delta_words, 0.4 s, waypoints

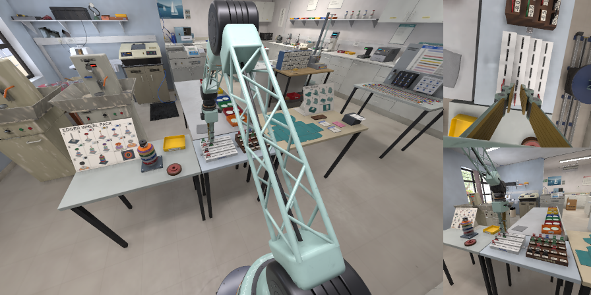R -77 661 876, 0 100 0, 33 -1 -95, 18. Camera 786, 0 65 76, 100 0 0

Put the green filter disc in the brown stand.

R left 3 down 31 tipaway 1
